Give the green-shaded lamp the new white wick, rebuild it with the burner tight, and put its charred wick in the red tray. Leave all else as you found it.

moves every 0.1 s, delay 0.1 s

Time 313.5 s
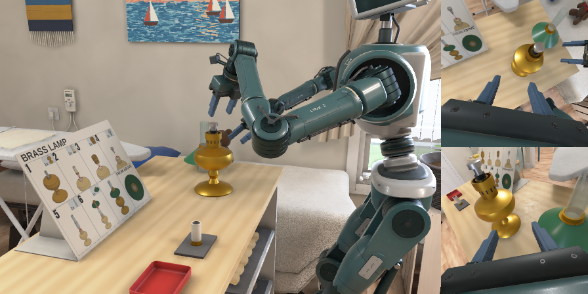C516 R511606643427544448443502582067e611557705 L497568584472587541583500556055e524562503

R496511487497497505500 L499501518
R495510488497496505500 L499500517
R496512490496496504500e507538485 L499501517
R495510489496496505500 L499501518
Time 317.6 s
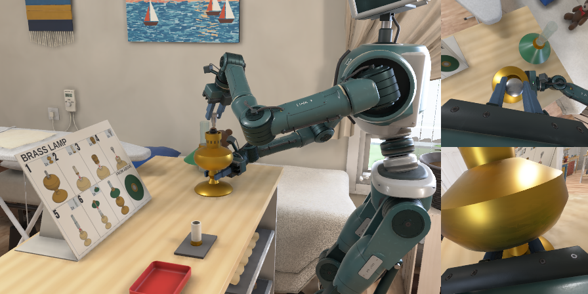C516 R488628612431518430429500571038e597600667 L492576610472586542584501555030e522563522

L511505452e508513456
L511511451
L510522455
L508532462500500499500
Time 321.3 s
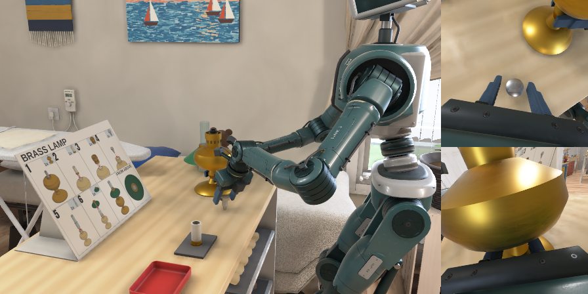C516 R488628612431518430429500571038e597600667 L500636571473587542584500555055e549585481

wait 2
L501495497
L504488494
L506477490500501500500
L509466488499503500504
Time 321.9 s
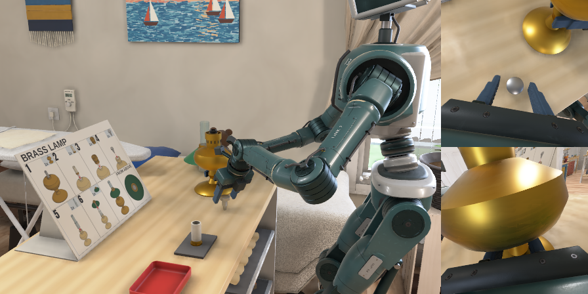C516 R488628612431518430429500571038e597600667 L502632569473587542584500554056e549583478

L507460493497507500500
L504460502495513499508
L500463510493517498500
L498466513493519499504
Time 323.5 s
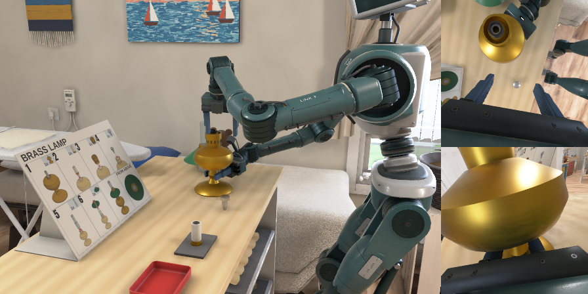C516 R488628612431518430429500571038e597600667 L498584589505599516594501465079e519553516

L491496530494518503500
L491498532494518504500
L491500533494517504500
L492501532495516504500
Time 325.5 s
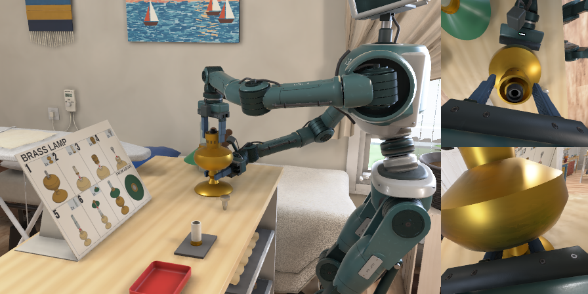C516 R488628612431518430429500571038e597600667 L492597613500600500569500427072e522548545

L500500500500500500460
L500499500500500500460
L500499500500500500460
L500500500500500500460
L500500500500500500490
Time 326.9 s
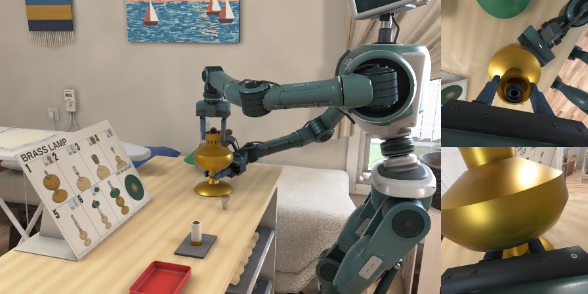C516 R488628612431518430429500571038e597600667 L492597613500600500600500491057e522549545

L500500500501443500500
L500500500501443500500
L500500500501443500500
L500500501501443500500
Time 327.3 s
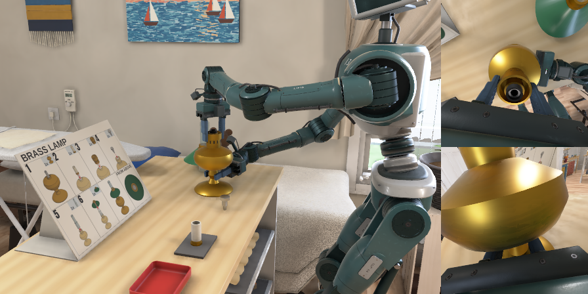C516 R488628612431518430429500571038e597600667 L492597613500600500575500566057e522552545

L501500501501443500500
L501500501501442500500
L501500501501443500500
L501500501501443500500e503509503
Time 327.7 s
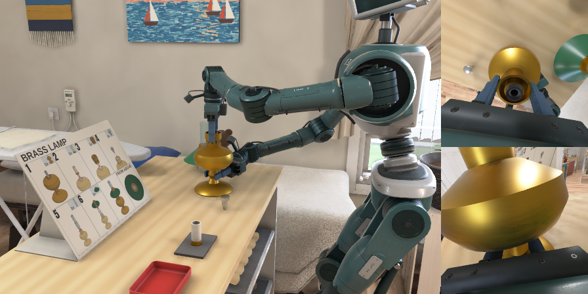C516 R488628612431518430429500571038e597600667 L492597613500600499502501600057e523553546

L501500501501442500500
L501500501502443500500
L501500501502443500500
L500500502501442501500
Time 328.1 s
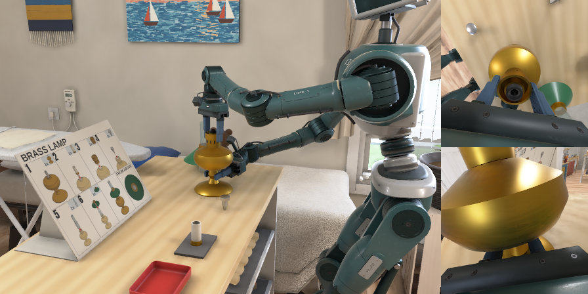C516 R488628612431518430429500571038e597600667 L492597613500600499429501570057e524556547

L500500502501446501500
L500500502501466501500
L500500502501486501500
hold
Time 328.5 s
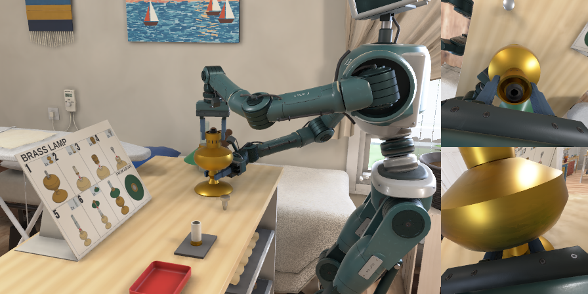C516 R488628612431518430429500571038e597600667 L492597612501600499400501508057e525558548

hold
L500500502501501501510
hold
hold
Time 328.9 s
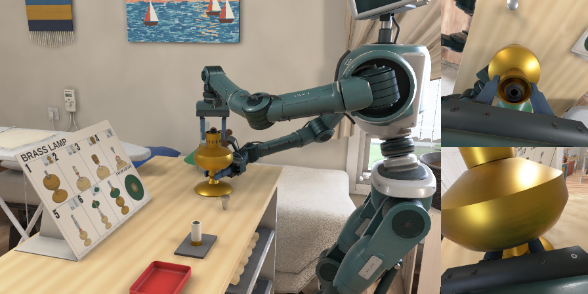C516 R488628612431518430429500571038e597600667 L492597612501600499400501505057e525558548

hold
L499500499500504500500
L500500499500523500500
L500500500500543500500
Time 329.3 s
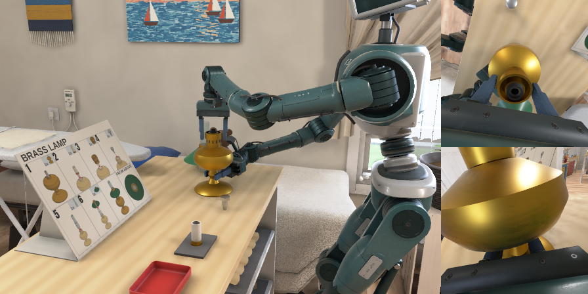C516 R488628612431518430429500571038e597600667 L492597613500600500401500510067e525558548

L500500500500555501500
L500500500500557501500
L500499500500557500500
L500499500499558500500e499496499
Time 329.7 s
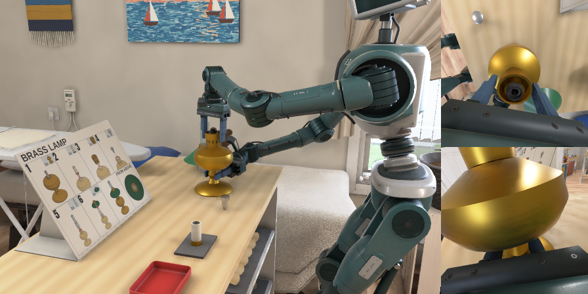C516 R488628612431518430429500571038e597600667 L492597613499600500428500569067e524556547

L500500500499557500500
L501501500500557500500
L500500500500557500500
L500500500500557500500
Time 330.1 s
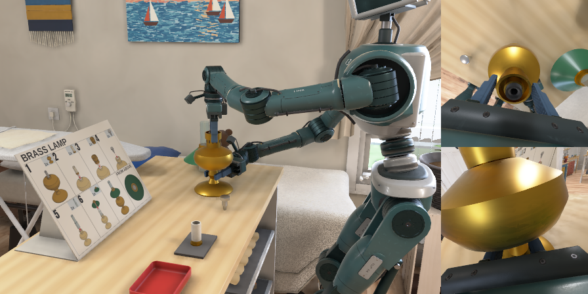C516 R488628612431518430429500571038e597600667 L492597613500600500512500599067e523553546

L500500500500557500500
L500500500500558500500
L500499500500558500500
L499500500499557501500
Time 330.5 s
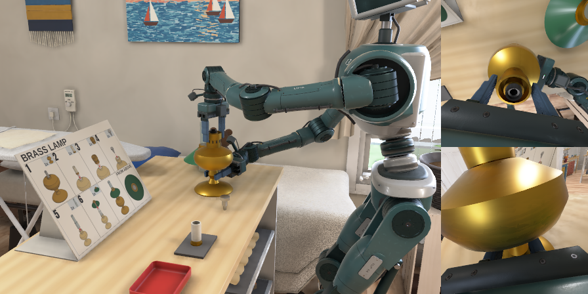C516 R488628612431518430429500571038e597600667 L492597613500600500575500566067e522551545

L500500500500556501500
L500500500500557500500
L500500500499557500500
L500500500499557500500e500498502
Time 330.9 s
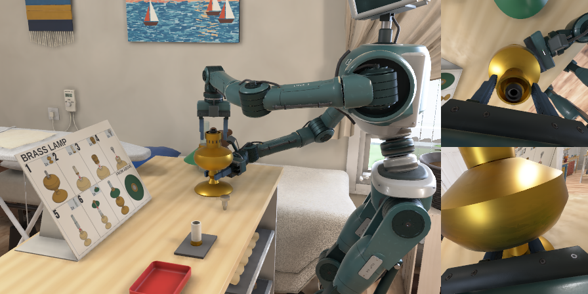C516 R488628612431518430429500571038e597600667 L492597613500600500600500491067e522549544

L500500500500558500500
L500500500500558500500
L500500500500557500500
L500500500499558500500
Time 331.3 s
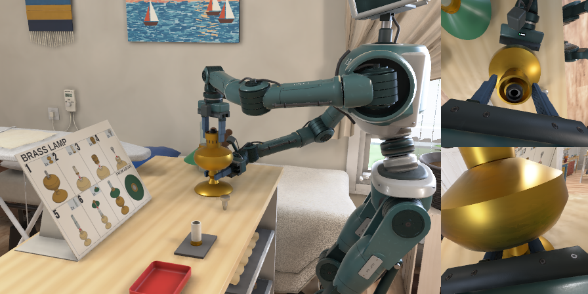C516 R488628612431518430429500571038e597600667 L492597613500600500562500421067e521548544

L500500500499558500500
L500500500500557500500
L500500500500557500500
L500500500500553500500
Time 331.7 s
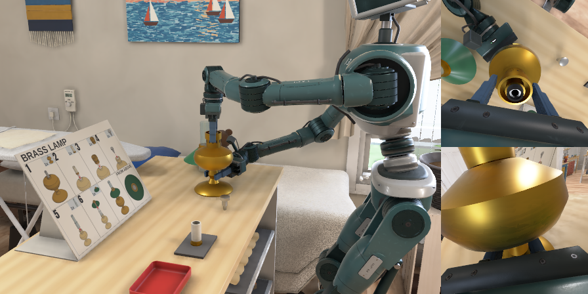C516 R488628612431518430429500571038e597600667 L492597613500600500474500404067e521546544

L500500500499534500500
hold
L500500500500502500500
L500500500500500500460
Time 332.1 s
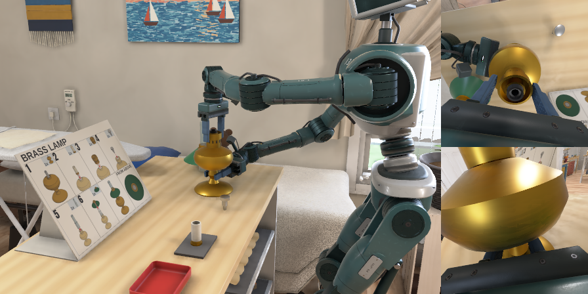C516 R488628612431518430429500571038e597600667 L492597613500600500438500422067e521545544

L500500500500500500460
L500500500500500500460
hold
hold
hold
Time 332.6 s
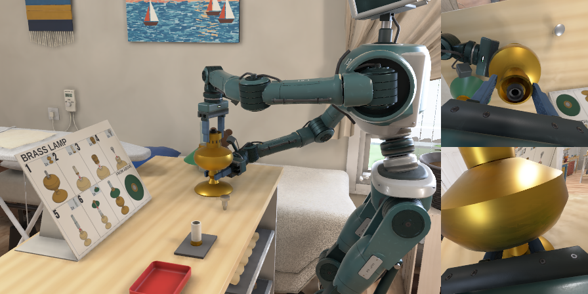C516 R488628612431518430429500571038e597600667 L492597613500600500437500422061e521545544

L500500500500500500460
L501500501500500500490
L501500501500496500490
L501500500500477500490
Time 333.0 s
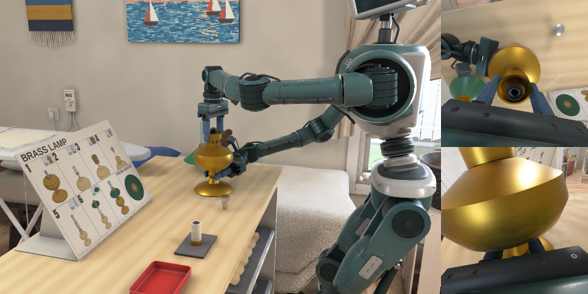C516 R488628612431518430429500571038e597600667 L492597613500600500439500421057e521545544

L501500501501456500500e500506501
L501499501501444500500
L501499501501442500500
L501499501501441500500
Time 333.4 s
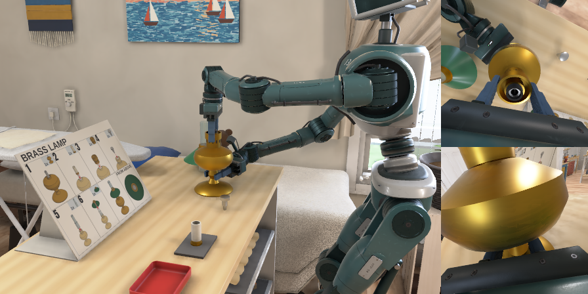C516 R488628612431518430429500571038e597600667 L492597613500600499505499400057e521547545

L501499501501441500500
L501499501501441500500
L501499501501443500500
L501499501501442501500
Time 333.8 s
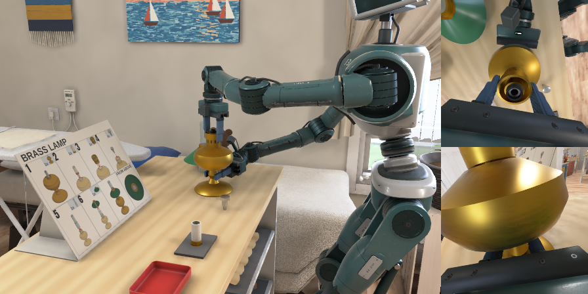C516 R488628612431518430429500571038e597600667 L492597613501600499577499436057e522548545

L501499501501442501500e501507500
L501499501501442501500
L500499501501442501500
L500499501501442501500
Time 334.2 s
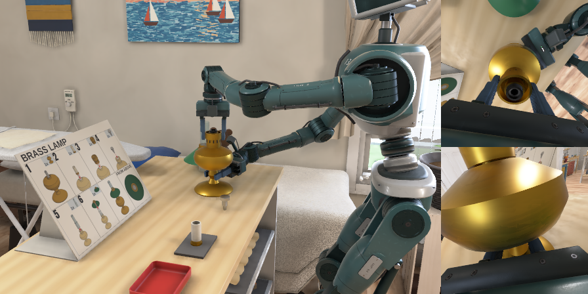C516 R488628612431518430429500571038e597600667 L492597613501600499599499514057e522550545

L500499501501442501500
L500499501501442501500
L500499501500443501500
L500499501500441501500
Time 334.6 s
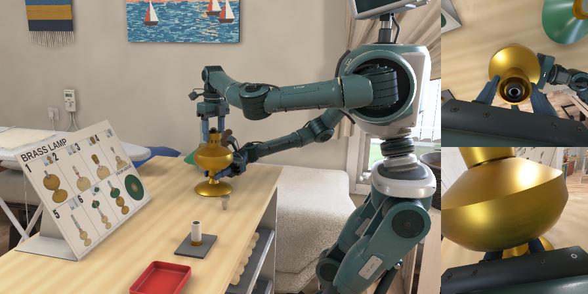C516 R488628612431518430429500571038e597600667 L492597613501600500565500576057e522551545

L500499501500441501500e503508502
L500499501500442500500
L500499501500443500500
L500499501500442500500
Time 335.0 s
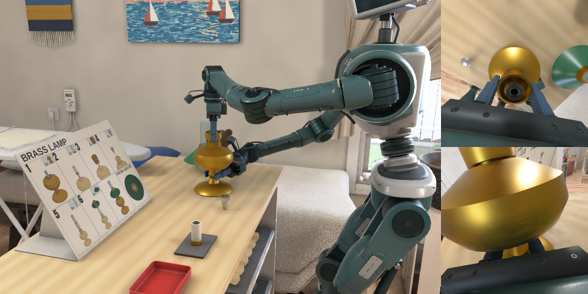C516 R488628612431518430429500571038e597600667 L492597613500600500478500597057e523554546

L500499501501442500500
L500499501501442500500
L500499501501442500500
L500499501501442500500
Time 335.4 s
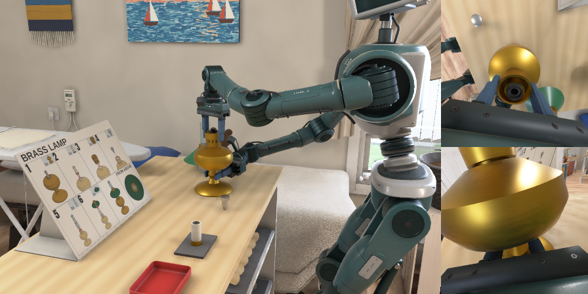C516 R488628612431518430429500571038e597600667 L492597613500600499413500549057e524556547

L500499501501446500500e504509503
L501500501501465500500
hold
hold
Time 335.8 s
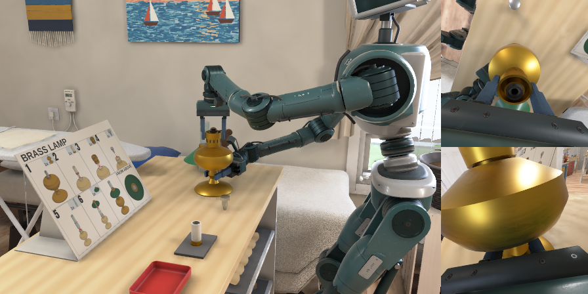C516 R488628612431518430429500571038e597600667 L492597613500600499400500499057e525558548

hold
L501500501500500500510
hold
L500500500
hold
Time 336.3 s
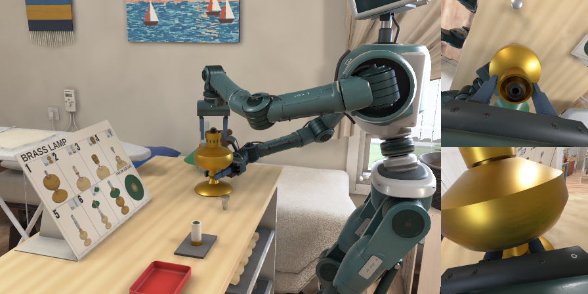C516 R488628612431518430429500571038e597600667 L492596613501600499400500499067e525558549

L499500499501512500500
L500500500500533500500
L500500500500549501500
L500500500500554501500
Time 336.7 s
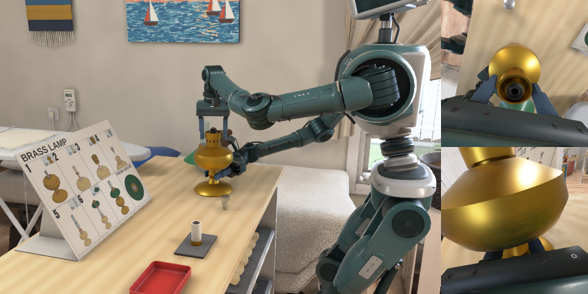C516 R488628612431518430429500571038e597600667 L492596613500600500404500529067e524557548

L500500499500554500500
L500500500499555500500
L500500500500555500500
L500500500500554500500
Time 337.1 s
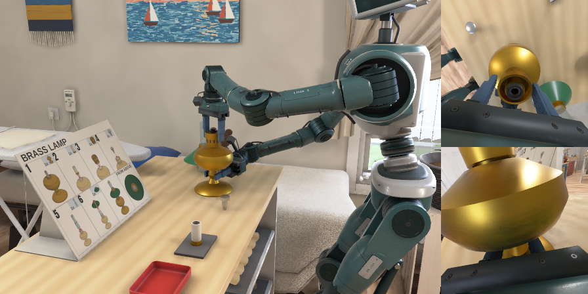C516 R488628612431518430429500571038e597600667 L492597613500600500452500588067e523554546

L499499500500554500500
L500499500500555500500
L500500500499554500500
L500500500500554501500e499499499
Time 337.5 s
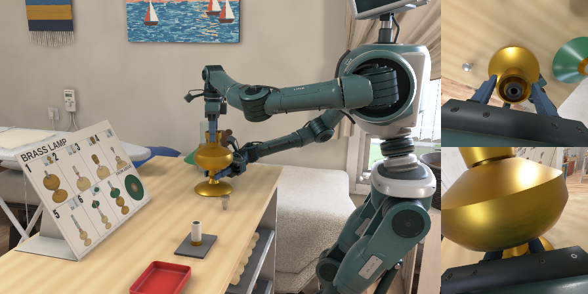C516 R488628612431518430429500571038e597600667 L492596613500600500528500596067e522552545

L500500501500554501500
L500501500500554500500
L500500500499554500500
L500500499499555500500
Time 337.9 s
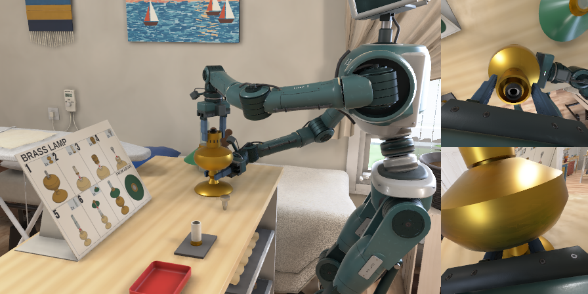C516 R488628612431518430429500571038e597600667 L492596613500600500587500549067e522550545

L500500500500555500500
L500500500500555500500
L500500500500555500500
L500500500500555500500
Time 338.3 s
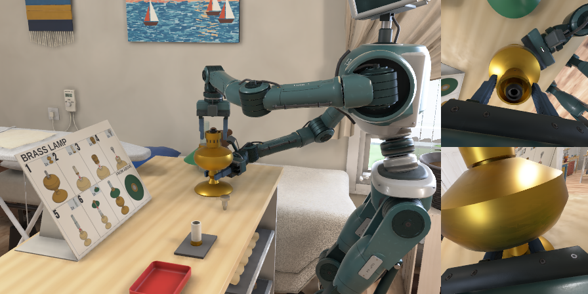C516 R488628612431518430429500571038e597600667 L492597613500600500599500483067e522549545

L500500500500555500500
L500499500499554500500
L500499500499555500500
L500500500500555500500
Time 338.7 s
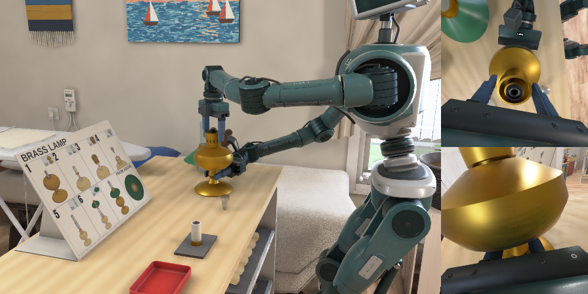C516 R488628612431518430429500571038e597600667 L492596613500600500558500418067e521547544

L500501500500543500500
L500500500500522500500
hold
hold
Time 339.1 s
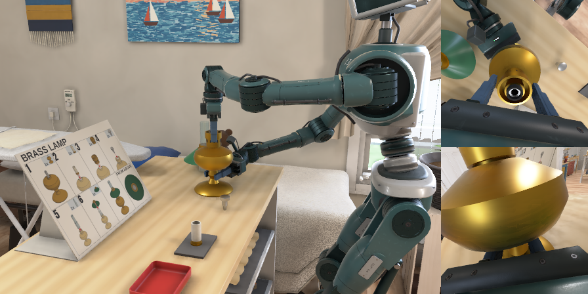C516 R488628612431518430429500571038e597600667 L492596613500600500502500400067e521546544

L500500500500499500460
L500500500500500500460
L500500500500500500460
L500500501500500500460
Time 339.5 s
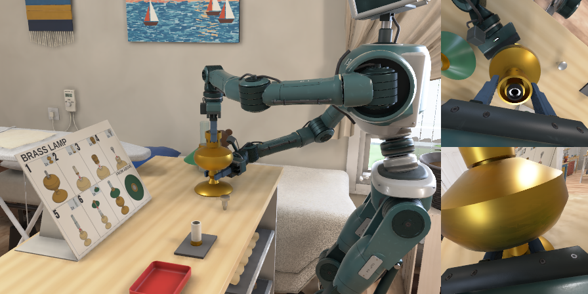C516 R488628612431518430429500571038e597600667 L492596613500600500502500400058e521546544

L500500501500500500490
L500500501500500500490
L500500501500488500490e501504501
L500500501500466500500
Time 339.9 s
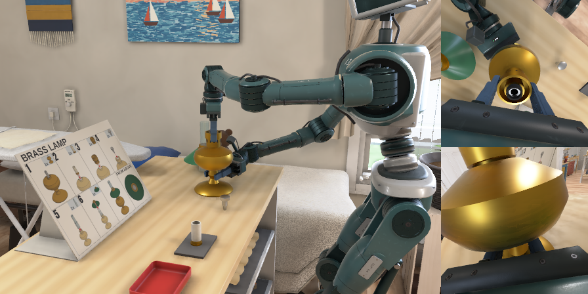C516 R488628612431518430429500571038e597600667 L492596613500600500508500400057e521546544

L500500501500448500500
L500500501501443500500
L500500500501443500500
L500500500501443500500
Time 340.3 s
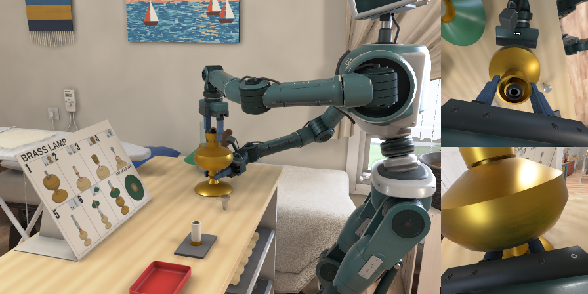C516 R488628612431518430429500571038e597600667 L492596613500600500575500434057e522547545

L500500500501442500500
L500500500501442500500e501507500
L500500500501443500500
L500500500501442500500
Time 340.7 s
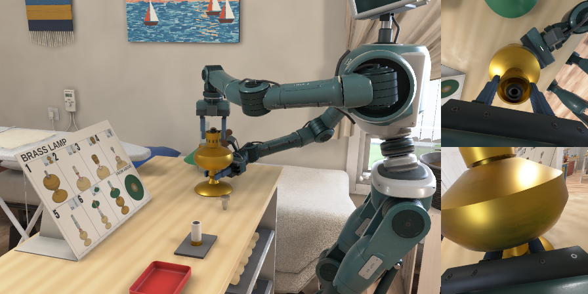C516 R488628612431518430429500571038e597600667 L492596613500600500599500511057e522549545

L501500500501443501500
L501500500501443501500
L501500500501443500500
L501500500500442500500
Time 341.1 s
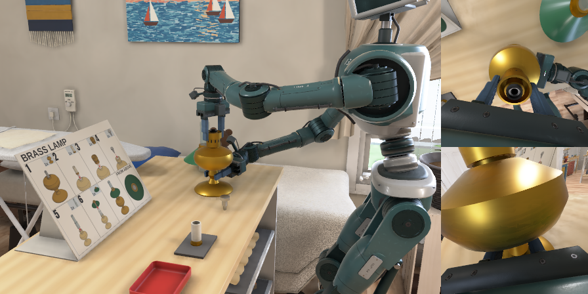C516 R488628612431518430429500571038e597600667 L492596613500600500560500580057e522551545

L501500500500442500500e502507504
L501500500501442500500
L501500501501442500500
L501500501501442500500
